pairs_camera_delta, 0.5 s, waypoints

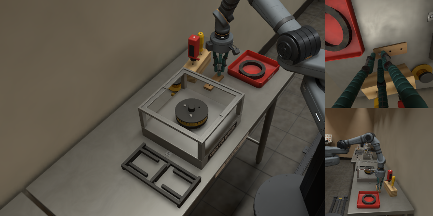R 273 -180 1590, 7 69 72, -15 72 -68, 22. Base. Camera 1087, -7 -69 -72

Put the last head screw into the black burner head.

position x=-2 y=+6 z=+6 rotation rx=+0.2 ry=-0.1 rz=+0.1 | base forward=+0 left=+0 turn_left=+0.0
